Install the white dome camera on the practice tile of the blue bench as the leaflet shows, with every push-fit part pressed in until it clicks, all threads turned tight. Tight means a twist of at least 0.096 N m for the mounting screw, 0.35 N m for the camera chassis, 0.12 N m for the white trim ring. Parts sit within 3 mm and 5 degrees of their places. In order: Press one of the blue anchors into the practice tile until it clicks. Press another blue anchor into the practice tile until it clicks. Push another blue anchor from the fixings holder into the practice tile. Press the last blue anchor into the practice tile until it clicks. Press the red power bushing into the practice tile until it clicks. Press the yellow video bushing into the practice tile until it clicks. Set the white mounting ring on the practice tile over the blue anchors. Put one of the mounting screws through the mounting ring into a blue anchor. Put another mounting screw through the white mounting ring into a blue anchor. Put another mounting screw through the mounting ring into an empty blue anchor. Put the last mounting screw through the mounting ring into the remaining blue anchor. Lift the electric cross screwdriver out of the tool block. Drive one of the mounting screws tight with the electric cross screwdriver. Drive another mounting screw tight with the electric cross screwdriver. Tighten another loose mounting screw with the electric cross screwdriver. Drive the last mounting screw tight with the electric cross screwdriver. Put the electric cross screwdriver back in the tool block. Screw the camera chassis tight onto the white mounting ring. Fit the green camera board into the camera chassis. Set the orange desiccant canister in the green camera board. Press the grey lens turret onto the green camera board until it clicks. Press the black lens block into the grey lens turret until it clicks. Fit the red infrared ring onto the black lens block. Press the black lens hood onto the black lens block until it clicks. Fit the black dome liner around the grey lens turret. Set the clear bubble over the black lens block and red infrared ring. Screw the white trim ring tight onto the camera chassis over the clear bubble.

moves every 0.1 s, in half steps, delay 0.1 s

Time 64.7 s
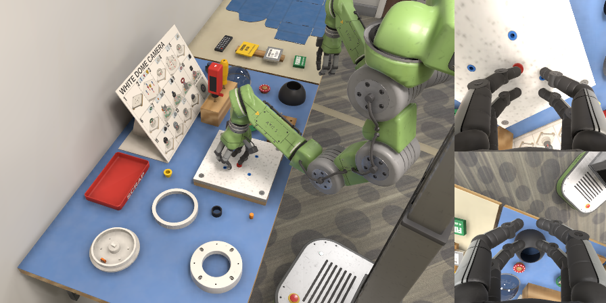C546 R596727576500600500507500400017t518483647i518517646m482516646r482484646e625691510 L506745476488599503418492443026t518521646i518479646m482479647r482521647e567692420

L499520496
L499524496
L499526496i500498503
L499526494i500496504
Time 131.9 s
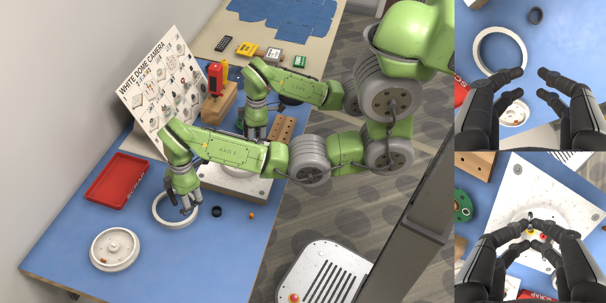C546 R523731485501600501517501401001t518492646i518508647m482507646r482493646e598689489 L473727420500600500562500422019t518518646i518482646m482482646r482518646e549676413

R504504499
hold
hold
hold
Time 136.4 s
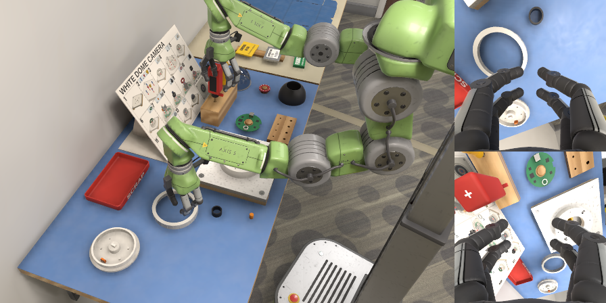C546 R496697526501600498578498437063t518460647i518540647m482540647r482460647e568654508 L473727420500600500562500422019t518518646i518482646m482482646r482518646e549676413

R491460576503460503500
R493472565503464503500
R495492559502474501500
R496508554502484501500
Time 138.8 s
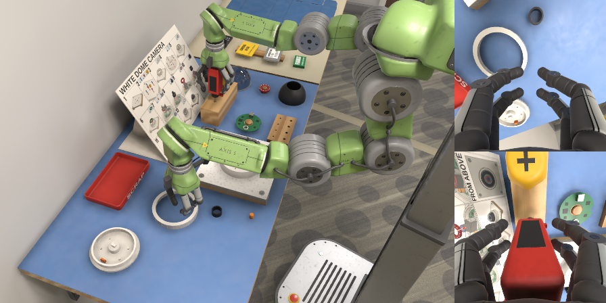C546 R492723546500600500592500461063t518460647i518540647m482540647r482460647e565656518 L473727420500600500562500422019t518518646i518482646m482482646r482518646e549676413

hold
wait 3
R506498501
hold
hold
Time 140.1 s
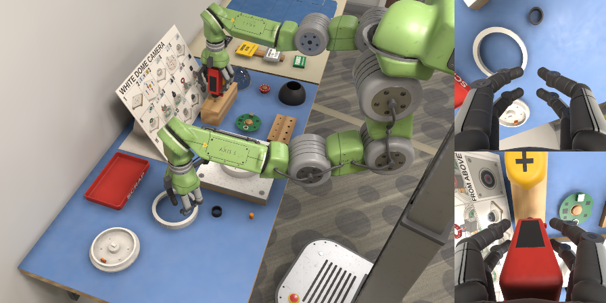C546 R492723546500600500592500461054t518465647i518535647m482535647r482465647e565656518 L473727420500600500562500422019t518518646i518482646m482482646r482518646e549676413

Rt500505500i500495500m500495500r500505500
Rt500506500i500495500m500495500r500505500
Rt500506500i500495500m500495500r500505500
Rt500506500i500495500m500495500r500505500
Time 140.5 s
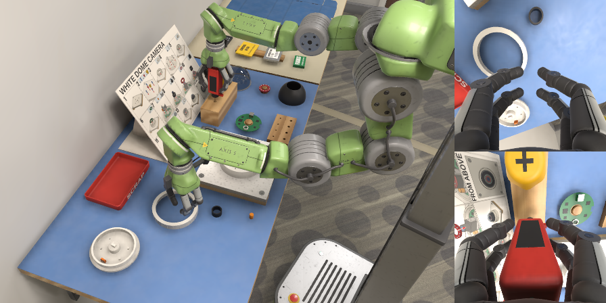C546 R492723546500600500592500461042t518472647i518530647m482530647r482470647e565656518 L473727420500600500562500422019t518518646i518482646m482482646r482518646e549676413

Rt500501500i500495500m500495500r500505500
Ri500499500m500499500r500502500
Rt500513496i500483495m500482495r500517495
Rt500526490i500467486m500467486r500533486
Rt500534484i500456476m500455476r500544476
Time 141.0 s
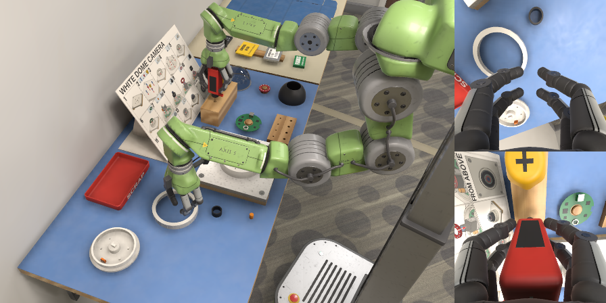C546 R492723546500600500592500461036t518474647i518527647m482527647r482474647e565656518 L473727420500600500562500422019t518518646i518482646m482482646r482518646e549676413

R504486499i500457477r500543477
R504466499
R504442499t499530486i500458478
R504424499
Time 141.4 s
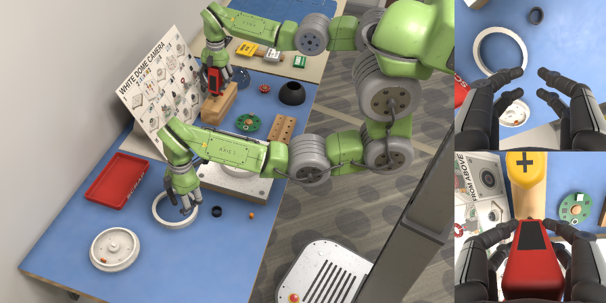C546 R492718546500600500592500461033t519477646i518525646m482526646r482475646e565655518 L473727420500600500562500422019t518518646i518482646m482482646r482518646e549676413

R505410497
R506398492
R513428474
R519492450
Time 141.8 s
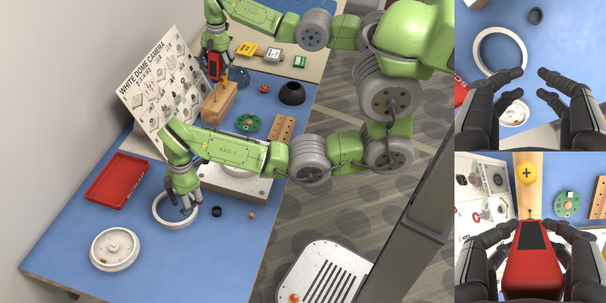C546 R493702545499600500592501461033t519477646i518525646m482526646r482475646e566651517 L473727420500600500562500422019t518518646i518482646m482482646r482518646e549676413

R523526441
R520506452
R519480448
R524482427
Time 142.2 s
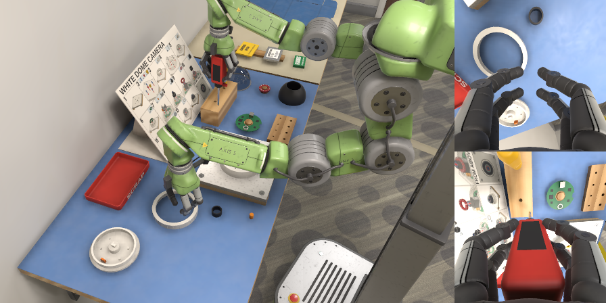C546 R496703534499600500592501461033t519477646i518525646m482526646r482475646e570657510 L473727420500600500562500422019t518518646i518482646m482482646r482518646e549676413

R529496405 L504498501
R529506397
R529512397
R530512399
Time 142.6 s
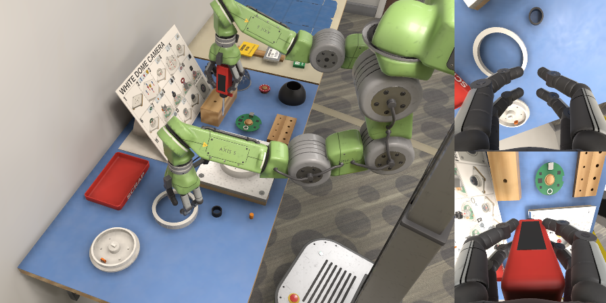C546 R501703515499600500592501461033t519477646i518525646m482526646r482475646e576663500 L473727420500600500562500422019t518518646i518482646m482482646r482518646e549676413

R530504407
R528492419
R525486441
R520492462
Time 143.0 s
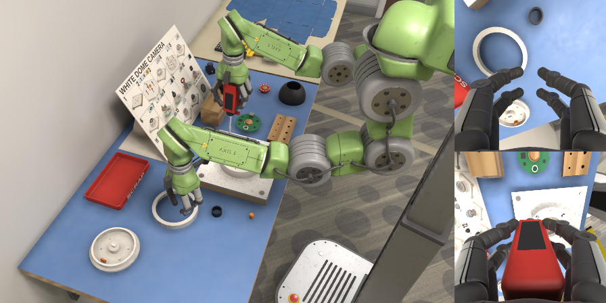C546 R507704497499600500592501461033t519477646i518525646m482526646r482475646e581666493 L473727420500600500562500422019t518518646i518482646m482482646r482518646e549676413

R512500483
R508502492
R505498495
hold
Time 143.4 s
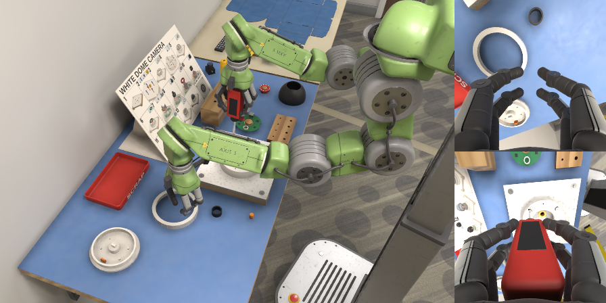C546 R509704493500600500592500461033t519477646i518525646m482526646r482475646e582666492 L473727420500600500562500422019t518518646i518482646m482482646r482518646e549676413

R504498499
hold
hold
hold
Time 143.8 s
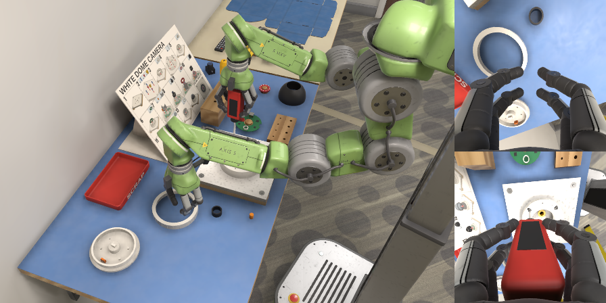C546 R509704493500600500592500461033t519477646i518525646m482526646r482475646e582666491 L473727420500600500562500422019t518518646i518482646m482482646r482518646e549676413

R504498499
R501502498
R501506498
R502506500
R504506501
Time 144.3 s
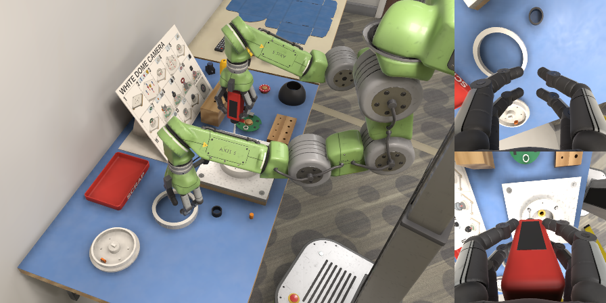C546 R508706492500600500592500461033t519477646i518525646m482526646r482475646e582667491 L473727420500600500562500422019t518518646i518482646m482482646r482518646e549676413

R504506501
R504506501
R504512501
R504514501
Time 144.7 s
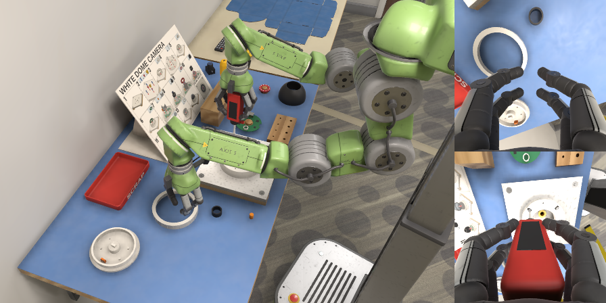C546 R508706492499600500592501461032t519477646i518525646m482526646r482475646e582668491 L473727420500600500562500422019t518518646i518482646m482482646r482518646e549676413

R504518501
R504518501
R504520501
Rt499529487i501458478m501456476r501542478
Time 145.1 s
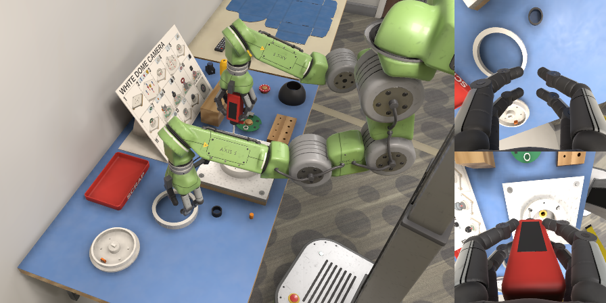C546 R508707492499600500592501461032t519477645i518525645m482526646r482475646e582669491 L473727420500600500562500422019t518518646i518482646m482482646r482518646e549676413

Ri501458479m501456476r501542478
R506520501t499530486m500457478
hold
R506520501
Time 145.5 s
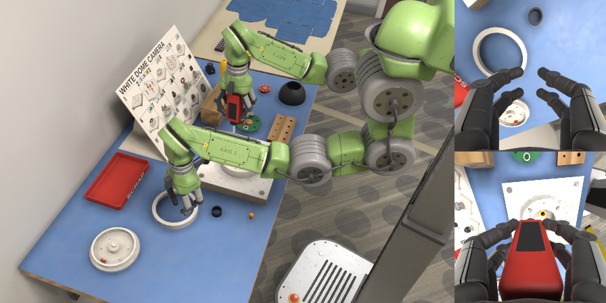C546 R508707492499600500592501461032t519477645i518525645m482526646r482475646e582669491 L473727420500600500562500422019t518518646i518482646m482482646r482518646e549676413

R508520500
hold
R506520501
hold
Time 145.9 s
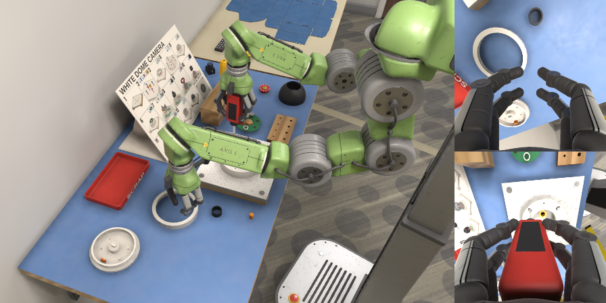C546 R508708492499600500592501461032t519477645i518525645m482526646r482475646e582669491 L473727420500600500562500422019t518518646i518482646m482482646r482518646e549676413

R508520500
hold
hold
R507520503
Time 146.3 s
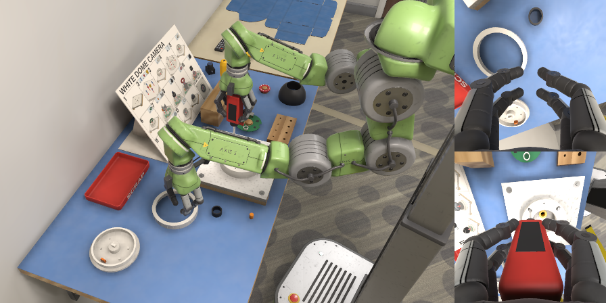C546 R508708492499600500592501461032t519477645i518525645m482526646r482475646e582670491 L473727420500600500562500422019t518518646i518482646m482482646r482518646e549676413

hold
hold
R506518501
R504518501
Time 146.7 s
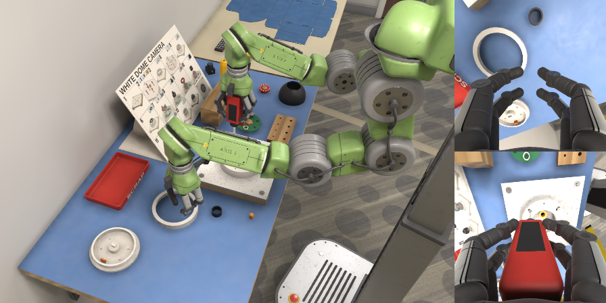C546 R508709492499600500592501461032t519477645i518525645m482526646r482475646e582670491 L473727420500600500562500422019t518518646i518482646m482482646r482518646e549676413

R506518501
R508518500
R506518501
hold
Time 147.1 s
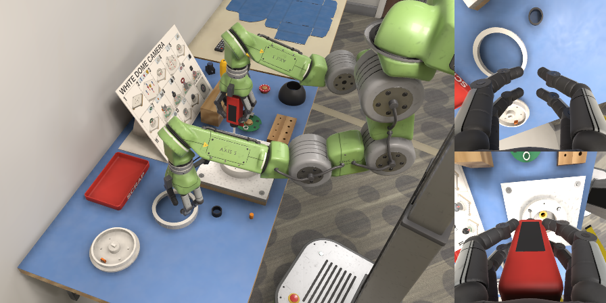C546 R508709492499600500592501461032t519477645i518525645m482526646r482475646e582670491 L473727420500600500562500422019t518518646i518482646m482482646r482518646e549676413

R507518503
hold
hold
hold
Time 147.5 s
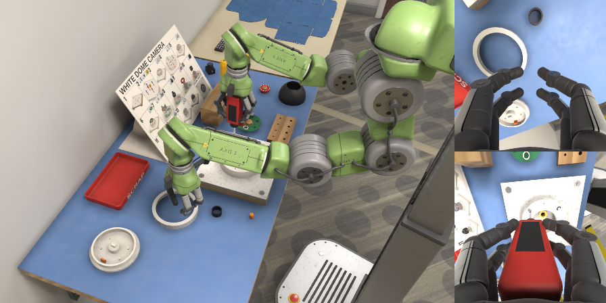C546 R508709492499600500592501461032t519477645i518525645m482526646r482475646e582670491 L473727420500600500562500422019t518518646i518482646m482482646r482518646e549676413

hold
hold
hold
hold
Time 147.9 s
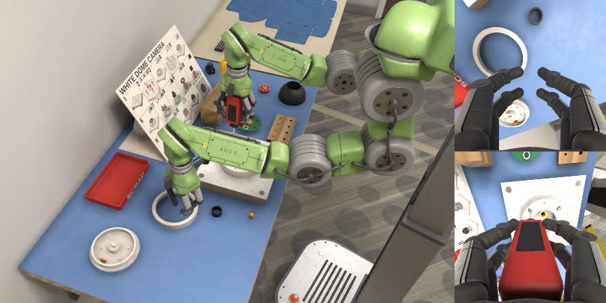C546 R508709492499600500592501461032t519477645i518525645m482526646r482475646e582670491 L473727420500600500562500422019t518518646i518482646m482482646r482518646e549676413

hold
hold
hold
hold
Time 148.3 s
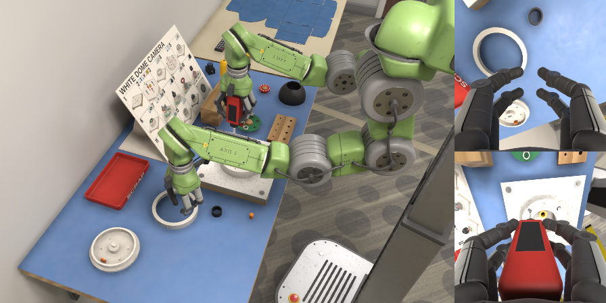C546 R508709492499600500592501461032t519477645i518525645m482526646r482475646e582670492 L473727420500600500562500422019t518518646i518482646m482482646r482518646e549676413

R506520501
hold
R507520503
hold
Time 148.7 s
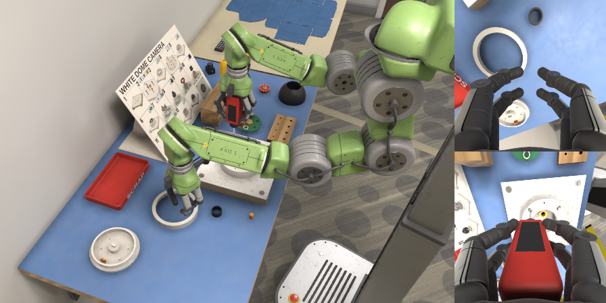C546 R508709492499600500592501461032t519477645i518525645m482526646r482475646e582670491 L473727420500600500562500422019t518518646i518482646m482482646r482518646e549676413

hold
hold
hold
hold
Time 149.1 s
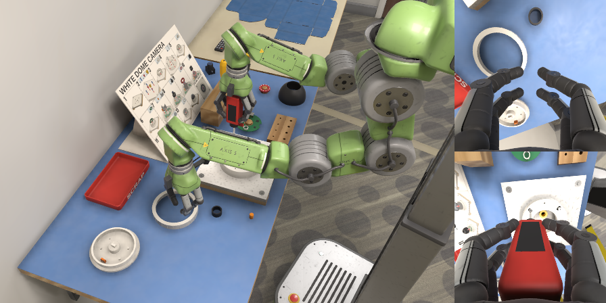C546 R508709492499600500592501461032t519477645i518525645m482526646r482475646e582670491 L473727420500600500562500422019t518518646i518482646m482482646r482518646e549676413

hold
R509522502
hold
hold
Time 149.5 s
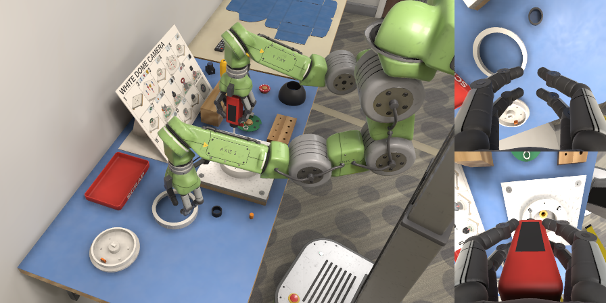C546 R508709492499600500592501461032t519477645i518525645m482526646r482475646e582670492 L473727420500600500562500422019t518518646i518482646m482482646r482518646e549676413

hold
hold
hold
hold
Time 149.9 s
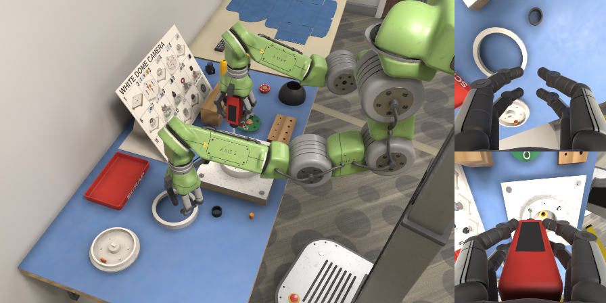C546 R508709492499600500592501461032t519477645i518525645m482526646r482475646e582670491 L473727420500600500562500422019t518518646i518482646m482482646r482518646e549676413

hold
hold
hold
hold
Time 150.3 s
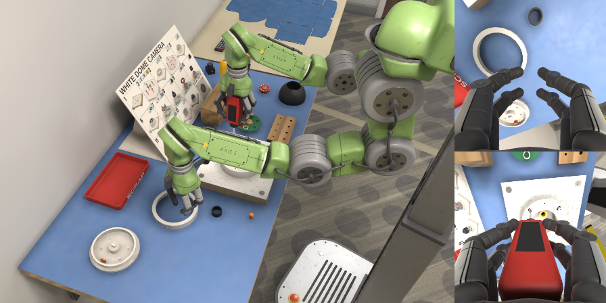C546 R508709492499600500592501461032t519477645i518525645m482526646r482475646e582670492 L473727420500600500562500422019t518518646i518482646m482482646r482518646e549676413

hold
hold
hold
hold
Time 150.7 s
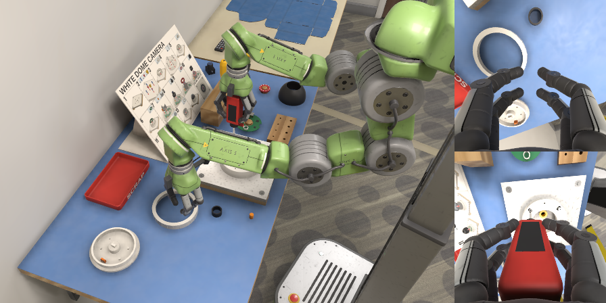C546 R508709492499600500592501461032t519477645i518525645m482526646r482475646e582670492 L473727420500600500562500422019t518518646i518482646m482482646r482518646e549676413

hold
hold
hold
hold
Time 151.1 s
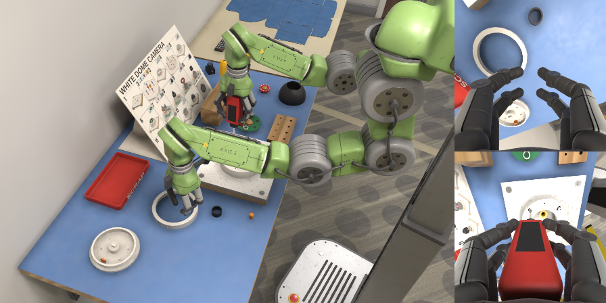C546 R508709492499600500592501461032t519477645i518525645m482526646r482475646e582670492 L473727420500600500562500422019t518518646i518482646m482482646r482518646e549676413

hold
hold
hold
hold
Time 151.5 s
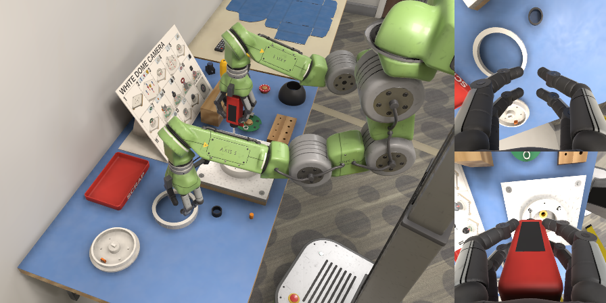C546 R508709492499600500592501461032t519477645i518525645m482526646r482475646e582670492 L473727420500600500562500422019t518518646i518482646m482482646r482518646e549676413

hold
hold
hold
hold
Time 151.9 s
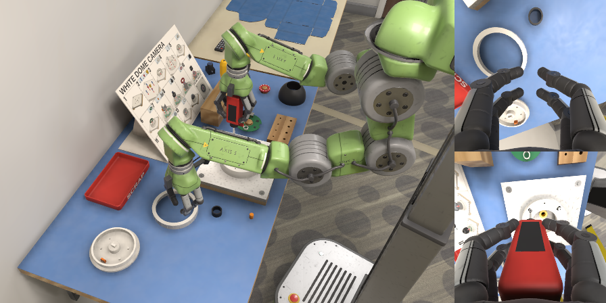C546 R508709492499600500592501461032t519477645i518525645m482526646r482475646e582670492 L473727420500600500562500422019t518518646i518482646m482482646r482518646e549676413

hold
hold
hold
hold
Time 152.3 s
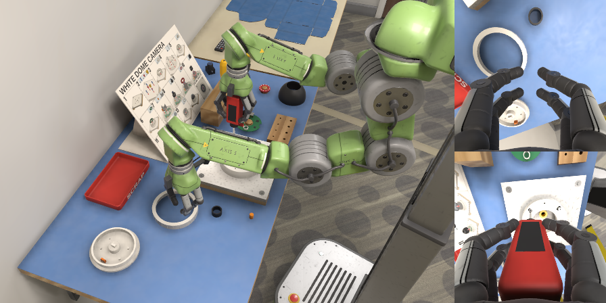C546 R508709492499600500592501461032t519477645i518525645m482526646r482475646e582670492 L473727420500600500562500422019t518518646i518482646m482482646r482518646e549676413

hold
hold
hold
hold
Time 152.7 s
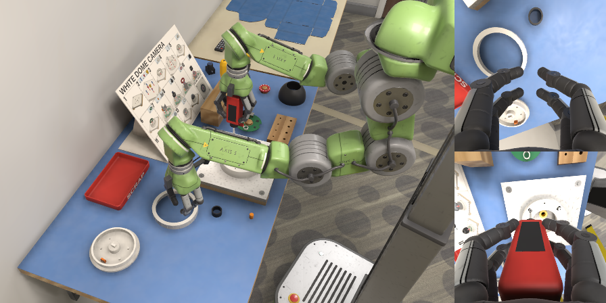C546 R508709492499600500592501461032t519477645i518525645m482526646r482475646e582670492 L473727420500600500562500422019t518518646i518482646m482482646r482518646e549676413

hold
hold
hold
hold
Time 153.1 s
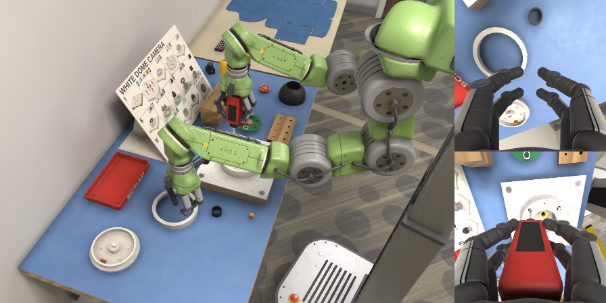C546 R508709492499600500592501461032t519477645i518525645m482526646r482475646e582670492 L473727420500600500562500422019t518518646i518482646m482482646r482518646e549676413

hold
hold
hold
hold
